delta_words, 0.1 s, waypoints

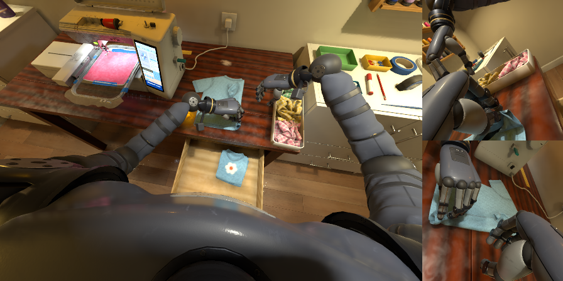R 221 474 400, 0 100 0, -79 0 61, 26, tips 15 26 124, 21 67 126, 4 67 125, -13 67 122, -28 69 109. L 119 538 347, 52 85 2, -85 52 -3, 0, tips 13 -40 124, 22 -50 126, 2 -48 124, -12 -47 122, -28 -49 109. Base. Camera 802, 0 91 42, 100 0 0

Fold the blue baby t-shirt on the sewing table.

R open 1t500500500i500499500m500501500r500500500l500499500 L left 6 down 1 tipright 2 open 1t507465480i496522489m503508495r500500500l500500500 B501500500
